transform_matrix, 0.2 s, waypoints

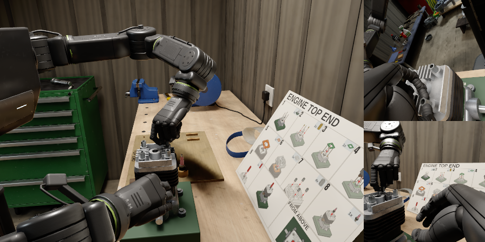R 482 -99 175, -18 76 -63, 79 49 36, 11, tips 13 27 105, 18 51 105, 3 51 105, -10 52 102, -23 53 92. L 480 75 188, 0 0 -100, 58 82 0, 1, tips 15 -28 90, 18 -46 92, 5 -38 53, -8 -35 48, -18 -34 43. Base. Camera 625 -479 462, -18 92 -35, 98 18 -4
right matrix: -0.582 0.793 -0.180 0.482 0.431 0.488 0.759 -0.099 0.690 0.364 -0.625 0.175; gripper: 0.011; thumb: 0.013 0.027 0.105; index: 0.018 0.051 0.105; middle: 0.003 0.051 0.105; ring: -0.010 0.052 0.102; little: -0.023 0.053 0.092
left matrix: -0.817 0.577 -0.003 0.480 0.577 0.817 0.005 0.075 0.005 0.002 -1.000 0.188; gripper: 0.001; thumb: 0.015 -0.028 0.090; index: 0.018 -0.046 0.092; middle: 0.005 -0.038 0.053; ring: -0.008 -0.035 0.048; little: -0.018 -0.034 0.043
base: 0.000 0.000 0.000

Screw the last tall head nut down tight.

right matrix: -0.582 0.793 -0.180 0.482 0.431 0.488 0.759 -0.099 0.690 0.364 -0.626 0.175; index: 0.018 0.051 0.106; ring: -0.010 0.051 0.102; little: -0.023 0.054 0.092
left matrix: -0.819 0.574 -0.004 0.479 0.573 0.819 0.005 0.075 0.006 0.002 -1.000 0.188; gripper: 0.000; thumb: 0.016 -0.032 0.089; index: 0.017 -0.041 0.089; ring: -0.008 -0.036 0.047
